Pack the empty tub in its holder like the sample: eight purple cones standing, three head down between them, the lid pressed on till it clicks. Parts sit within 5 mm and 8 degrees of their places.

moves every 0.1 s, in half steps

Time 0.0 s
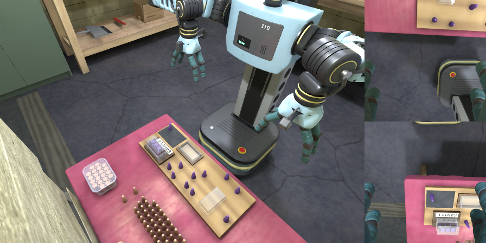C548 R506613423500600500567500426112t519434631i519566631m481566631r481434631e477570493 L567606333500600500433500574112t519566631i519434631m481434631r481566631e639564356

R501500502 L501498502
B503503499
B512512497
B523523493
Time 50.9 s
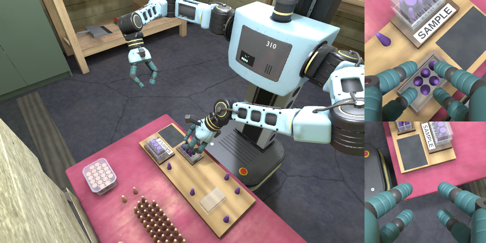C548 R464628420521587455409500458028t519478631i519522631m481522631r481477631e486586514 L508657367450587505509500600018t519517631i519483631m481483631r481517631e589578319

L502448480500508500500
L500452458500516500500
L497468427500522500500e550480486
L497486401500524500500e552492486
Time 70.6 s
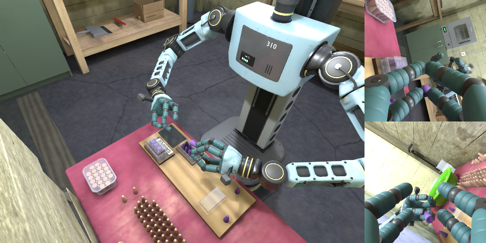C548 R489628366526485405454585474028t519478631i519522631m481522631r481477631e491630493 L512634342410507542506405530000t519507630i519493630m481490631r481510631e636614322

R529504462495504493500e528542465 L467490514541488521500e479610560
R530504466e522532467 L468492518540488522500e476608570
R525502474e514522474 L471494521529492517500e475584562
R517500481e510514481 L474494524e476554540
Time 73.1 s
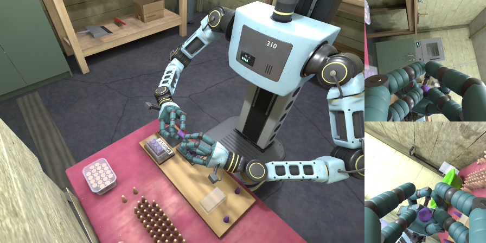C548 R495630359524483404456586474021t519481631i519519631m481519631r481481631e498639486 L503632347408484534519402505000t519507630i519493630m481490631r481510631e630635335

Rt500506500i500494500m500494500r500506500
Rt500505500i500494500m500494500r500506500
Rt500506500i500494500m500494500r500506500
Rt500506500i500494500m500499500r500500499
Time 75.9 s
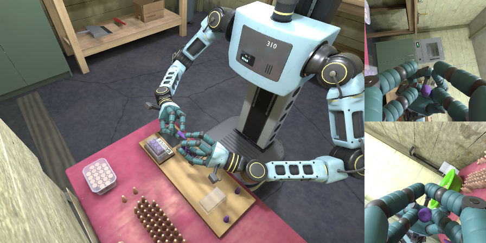C548 R495630359524483404456586474000t519493630i519506630m481514632r481485632e501641485 L503632347408484534519402505018t519517631i519483631m481483631r481517631e630636336

R503500501501500502500 L531504468497500497500e524498507
R504500501503496508500 L540504458489502493500e530486496
R507502502505492515500 L543506459480504490500e533474484
R509506501509486525500 L541506465469508485500e529462475
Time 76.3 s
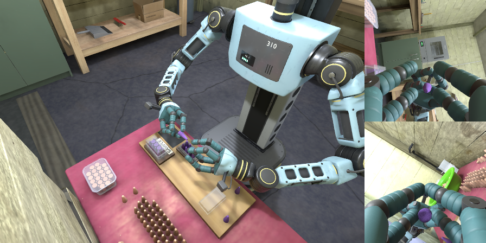C548 R495630359526485405454585474000t519493630i519506630m481514632r481485632e499640486 L510633340407489536516402510018t519517631i519483631m481483631r481517631e636634336

R511508502511482532500 L537508472464508481500e529450467
R511510502513478536500 L535508479461510480500e527440461
R511510502515478535500 L535510484461510480500
R513510502515478537500 L535510485459510480500
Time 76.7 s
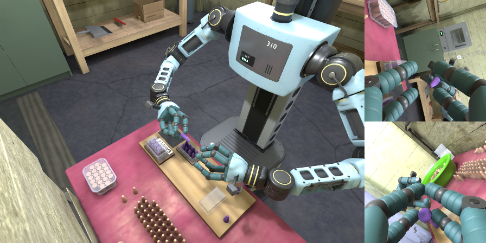C548 R498632359539499408440576473000t519493630i519506630m481514632r481485632e492634484 L516635336409509542506405532018t519517631i519483631m481483631r481517631e641625329

R513512502513480538500 L536512487459508479500
R516512503513478538500 L537514489460508478500
R516512503513478536500 L535514490460508478500
R516512503515478535500 L535514490461510480500
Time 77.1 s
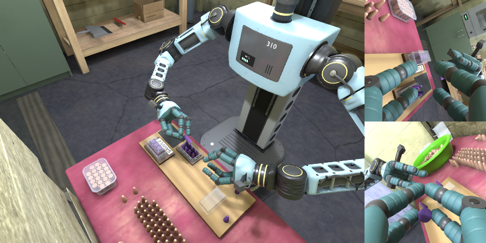C548 R501635359549516415428563470000t519493630i519506630m481514632r481485632e486627482 L522638333414531541496416554018t519517631i519483631m481483631r481517631e645613325

R515512501515480537500 L535514490461510480500
R515512501513480538500 L535514492460510478500
R518512502513478538500 L533514492459510479500
R518512502513478536500 L533516492459510479500
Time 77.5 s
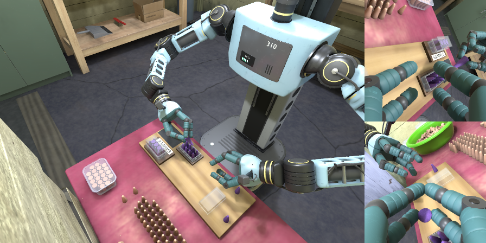C548 R503638359554535423419548465000t519493630i519506630m481514632r481485632e482622477 L529641332422551536490433574018t519517631i519483631m481483631r481517631e647604323

R518512502515478535500 L533516492460510478500
R518514502513480538500 L533518492460508478500
R520514502513480538500 L534518494461508480500
R520514503513480538500 L534518494461508480500
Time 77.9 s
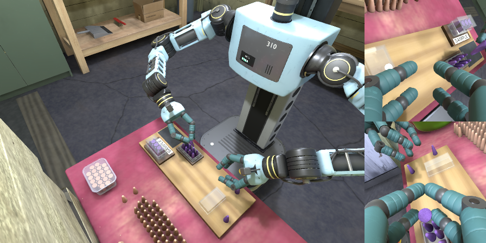C548 R507641359553553434415532458000t519493630i519506630m481514632r481485632e479617472 L535645330431568525487455588018t519517631i519483631m481483631r481517631e649600322

R518514504513478536500 L532518495461510480500
R518516504515478535500 L532520495459510479500
R518516504515478535500 L532522495460510478500
R520516503513480538500 L534520494460508478500
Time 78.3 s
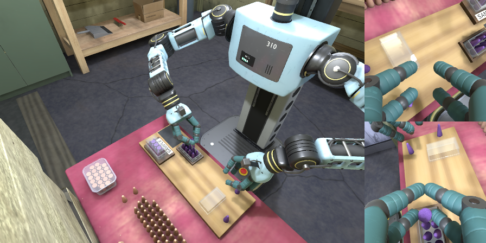C548 R510644360547570446416518449000t519493630i519506630m481514632r481485632e478612466 L541649328442581510489480597018t519517631i519483631m481483631r481517631e649598322

R520516503513480538500 L530518496466508480500
R520518503513480536500 L523514498472506487500
R518516504511482532500 L515508499482504491500
R512512504509486525500
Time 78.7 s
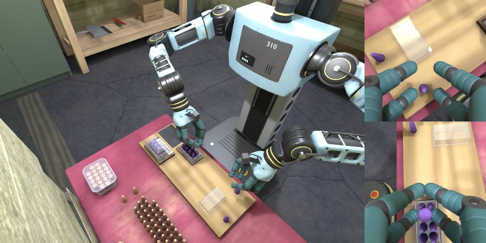C548 R513648361536583458421504439000t519493630i519506630m481514632r481485632e477609459 L545652327449586497492499600018t519517631i519483631m481483631r481517631e649598322

R508506504506490517500
hold
hold
hold
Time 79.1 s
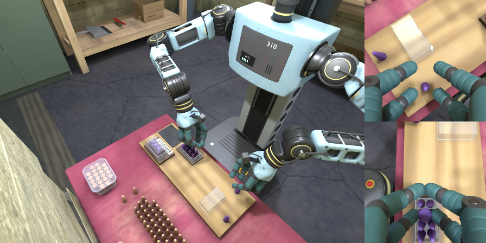C548 R514649361532587462423500436000t519493630i519506630m481514632r481485632e477607456 L546652327450587496492500600018t519517631i519483631m481483631r481517631e649598322

hold
hold
hold
L499498503
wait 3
R501508502 L501508502
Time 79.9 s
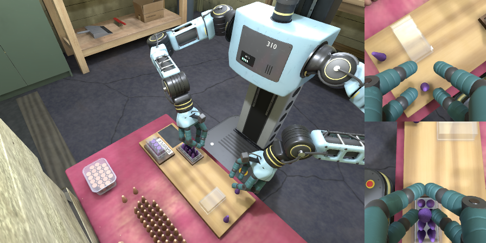C548 R514649361532587461423500436000t519493630i519506630m481514632r481485632e477607456 L545652327450587496492500600018t519517631i519483631m481483631r481517631e649598322

R501520502 L501518502
R501538502 L501532502
R500550500e505514502 L501542502
R501548502 L501542502
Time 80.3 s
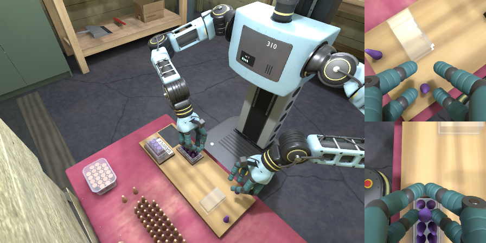C548 R514656361532587462423500436000t519493630i519506630m481514632r481485632e478610457 L545659327450587496492500600018t519517631i519483631m481483631r481517631e648600322

R499536503 L499532503
R499520503 L499516503
L501506502
hold
